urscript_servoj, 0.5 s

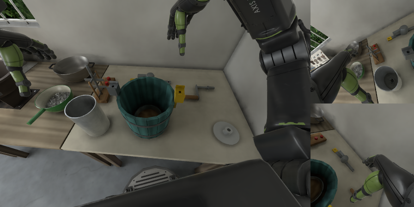R joints 99 39 -55 108 -106 112 -121, 462 -168 1096, 0 0 -100, 100 0 0, 96, tips 15 -12 123, 21 106 124, 4 106 125, -13 107 122, -28 104 102. L joints 89 52 -42 121 78 -114 56, 411 232 1071, 0 0 -100, -100 2 0, 96, tips 15 34 109, 21 -127 110, 4 -127 111, -13 -126 108, -29 -121 88. Torso joints 305. Base. Camera 95 -16 1267, 60 -13 -79, -22 -98 0
servoj([1.7274, 0.6856, -0.9518, 1.8816, -1.8582, 1.9483, -2.1182]) # right
rq_move(0) # right
set_thumb([0.015, -0.012, 0.123]) # right
set_index([0.021, 0.106, 0.124]) # right
set_middle([0.004, 0.106, 0.125]) # right
set_ring([-0.013, 0.107, 0.122]) # right
set_little([-0.028, 0.104, 0.102]) # right
servoj([1.5485, 0.9119, -0.7285, 2.1118, 1.3681, -1.9908, 0.9710]) # left
rq_move(0) # left
set_thumb([0.015, 0.034, 0.109]) # left
set_index([0.021, -0.127, 0.110]) # left
set_middle([0.004, -0.127, 0.111]) # left
set_ring([-0.013, -0.126, 0.108]) # left
set_little([-0.029, -0.121, 0.088]) # left
set_torso([0.305])
set_base([0.000, 0.000, 0.0000])

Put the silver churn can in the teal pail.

servoj([1.7282, 0.6836, -0.9526, 1.8792, -1.8588, 1.9482, -2.1186]) # right
servoj([1.4396, 1.0769, -0.8033, 2.1802, 1.4798, -1.6383, 0.6549]) # left
set_thumb([0.015, 0.024, 0.115]) # left
set_index([0.021, -0.119, 0.115]) # left
set_middle([0.004, -0.121, 0.115]) # left
set_ring([-0.013, -0.124, 0.110]) # left
set_little([-0.029, -0.119, 0.090]) # left
